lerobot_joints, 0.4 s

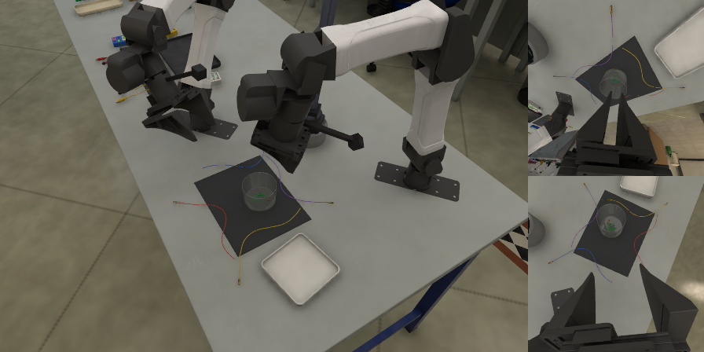R joints -6 -34 133 72 57 88, 225 -188 154, 19 53 -83, 98 -7 17, 75. L joints 51 12 84 75 78 -34, 258 36 149, -7 -26 -96, 99 6 -8, 14. Camera 750 179 697, -61 -26 -75, -37 93 -1
{"right_j1.pos": -6.1, "right_j2.pos": -33.9, "right_j3.pos": 133.0, "right_j4.pos": 72.1, "right_j5.pos": 57.1, "right_j6.pos": 87.8, "right_grip.pos": 100, "left_j1.pos": 51.0, "left_j2.pos": 12.2, "left_j3.pos": 83.9, "left_j4.pos": 74.6, "left_j5.pos": 77.7, "left_j6.pos": -33.8, "left_grip.pos": 19}

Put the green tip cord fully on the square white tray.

{"right_j1.pos": -6.1, "right_j2.pos": -33.9, "right_j3.pos": 133.0, "right_j4.pos": 72.1, "right_j5.pos": 57.1, "right_j6.pos": 87.8, "right_grip.pos": 100, "left_j1.pos": 57.6, "left_j2.pos": 27.9, "left_j3.pos": 71.6, "left_j4.pos": 80.6, "left_j5.pos": 78.1, "left_j6.pos": -51.4, "left_grip.pos": 19}
